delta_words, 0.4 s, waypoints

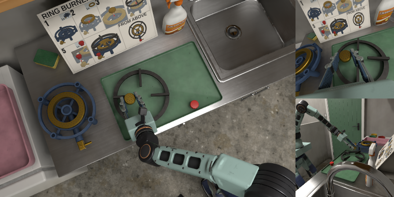R -67 965 215, -30 59 75, 93 0 37, 44. Base. Camera 1983, 0 98 22, 100 0 0

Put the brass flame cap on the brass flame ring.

R left 152 up 11 near 23 ccw 18 close 14
